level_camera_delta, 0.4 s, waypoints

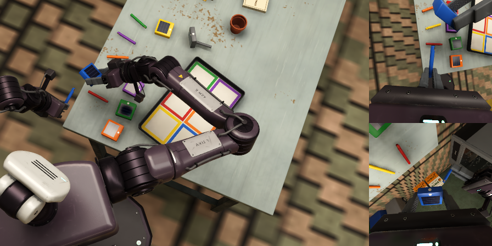R -150 1389 536, -81 58 9, -47 -55 -70, 59. L -252 1426 448, 35 91 21, 81 -18 -56, 9. Camera 1561, 10 96 27, 100 -10 0

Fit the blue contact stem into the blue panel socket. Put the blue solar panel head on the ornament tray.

R483487479502486508488 L490484507509529498491
